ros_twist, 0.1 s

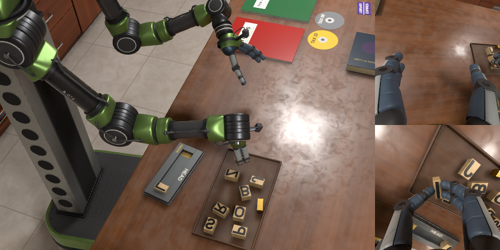R 629 -113 68, 13 3 -99, 45 -89 4, 9, tips 0 -13 144, 12 13 146, -12 14 146. L 621 188 165, 67 -28 -68, -27 -95 13, 126, tips 0 75 145, 12 -74 147, -12 -74 147. Base. Camera 783 -1061 1359, -21 62 -76, 97 22 -9

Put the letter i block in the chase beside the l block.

right_twist: {linear: {x: -0.168, y: -0.074, z: 0.050}, angular: {x: 0.37, y: -1.02, z: -0.53}}
right_gripper: {position: 0.000}
right_thumb: {thumb_x: 0.000, thumb_y: -0.020, thumb_z: 0.014}
right_index: {index_x: 0.000, index_y: 0.015, index_z: 0.007}
right_middle: {middle_x: 0.000, middle_y: 0.000, middle_z: 0.000}
left_twist: {linear: {x: -0.004, y: -0.002, z: 0.003}, angular: {x: 0.00, y: 0.00, z: 0.00}}
left_gripper: {position: 0.126}
left_thumb: {thumb_x: 0.000, thumb_y: 0.000, thumb_z: 0.000}
left_index: {index_x: 0.000, index_y: 0.000, index_z: 0.000}
left_middle: {middle_x: 0.000, middle_y: 0.000, middle_z: 0.000}
cmd_vel: {linear: {x: 0.000, y: 0.000}, angular: {z: 0.00}}
